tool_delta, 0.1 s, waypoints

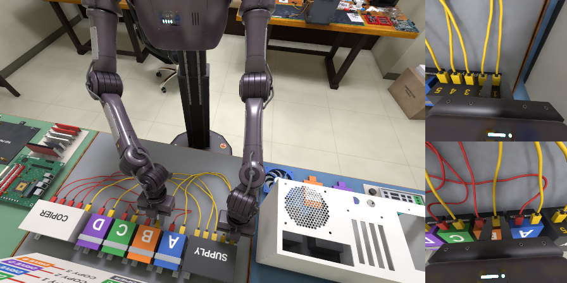R -186 728 170, -8 93 -37, 98 1 -21, 17. L 72 728 116, -5 96 -27, 98 0 -21, 17. Base. Camera 1540, 1 82 58, 100 -1 0

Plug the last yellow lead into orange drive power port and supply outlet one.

R492501503500498502483 L491502503500497498483 B500500500
